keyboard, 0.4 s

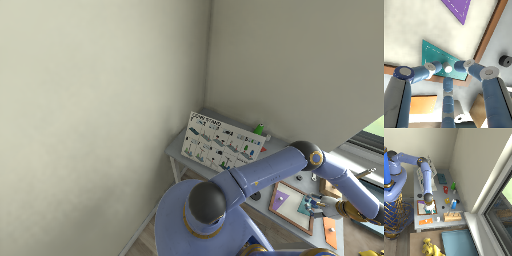R 589 783 170, -10 95 29, 68 -15 72, 25, tips 0 -20 146, 18 10 146, -18 10 147. Base. Camera 822, 0 76 66, 100 0 0

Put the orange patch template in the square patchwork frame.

> d7 r17 s4 k6 e13 j1 x1
